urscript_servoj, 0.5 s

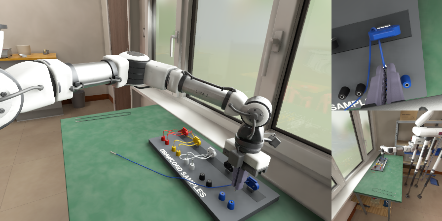R joints -24 91 101 91 -93 -80 -59, 747 -190 62, -4 2 -100, -12 -99 -1, 4. Torso joints 648. Base. Camera 319 -412 452, 55 75 -37, 81 -58 3
servoj([-0.4228, 1.5928, 1.7676, 1.5896, -1.6177, -1.4036, -1.0346])
rq_move(247)
set_torso([0.648])
set_base([0.000, 0.000, 0.0000])

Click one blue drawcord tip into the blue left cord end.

servoj([-0.5980, 1.7139, 1.8370, 2.1554, -1.0808, -1.2444, -1.5662])
rq_move(255)
set_torso([0.647])
set_base([0.000, 0.000, -0.0002])
